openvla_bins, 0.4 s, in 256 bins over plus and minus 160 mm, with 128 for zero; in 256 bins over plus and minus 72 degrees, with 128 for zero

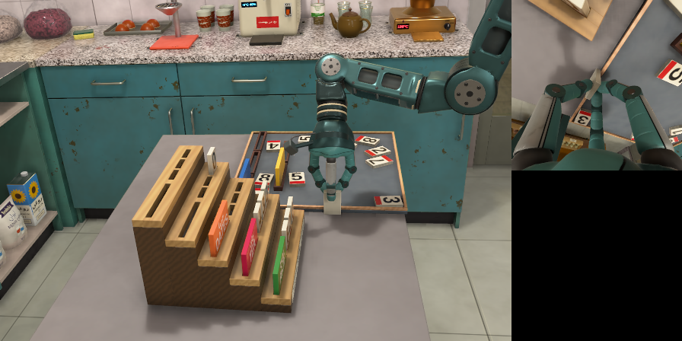R 159 41 1183, 6 88 46, 14 -47 87, 7, tips 0 -16 153, 8 5 151, -8 5 150. Base. Camera 644, -6 -89 -46

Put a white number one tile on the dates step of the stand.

125 111 119 129 124 128 0 128 127 128 129 128 128 127 128 129 128 128 128
